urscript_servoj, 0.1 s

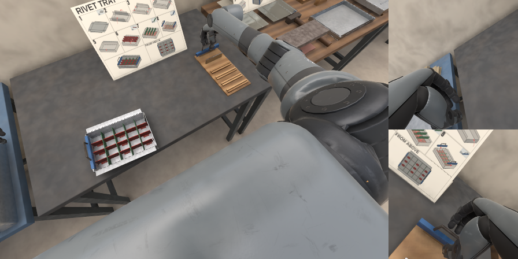R joints 42 44 -32 44 64 -41 -9, 714 -464 858, 2 1 -100, 100 5 2, 29, tips 16 24 123, 26 70 124, 6 69 124, -13 40 67. L joints 41 86 -66 106 44 -44 71, 597 414 950, 0 0 -100, -96 -28 0, 12, tips 16 -32 123, 25 -61 125, 6 -61 125, -13 -40 67. Torso joints 725. Base. Camera 103 -30 1457, 36 -21 -91, -50 -87 0
servoj([0.7404, 0.7680, -0.5594, 0.7737, 1.1230, -0.7235, -0.1508]) # right
rq_move(178) # right
set_thumb([0.016, 0.024, 0.123]) # right
set_index([0.026, 0.070, 0.124]) # right
set_middle([0.006, 0.069, 0.124]) # right
set_ring([-0.013, 0.040, 0.067]) # right
servoj([0.7150, 1.5048, -1.1529, 1.8425, 0.7647, -0.7634, 1.2442]) # left
rq_move(222) # left
set_thumb([0.016, -0.032, 0.123]) # left
set_index([0.025, -0.061, 0.125]) # left
set_middle([0.006, -0.061, 0.125]) # left
set_ring([-0.013, -0.040, 0.067]) # left
set_torso([0.725])
set_base([0.000, 0.000, 0.0000])

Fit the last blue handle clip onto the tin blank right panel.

servoj([0.7637, 0.7276, -0.5644, 0.6866, 1.1456, -0.6885, -0.2085]) # right
rq_move(201) # right
set_thumb([0.017, 0.029, 0.123]) # right
set_index([0.026, 0.066, 0.124]) # right
set_middle([0.006, 0.064, 0.124]) # right
servoj([0.7148, 1.5055, -1.1528, 1.8435, 0.7646, -0.7635, 1.2446]) # left
set_index([0.024, -0.061, 0.125]) # left
set_middle([0.006, -0.061, 0.124]) # left
set_ring([-0.013, -0.040, 0.066]) # left
set_base([0.000, 0.000, 0.0002])
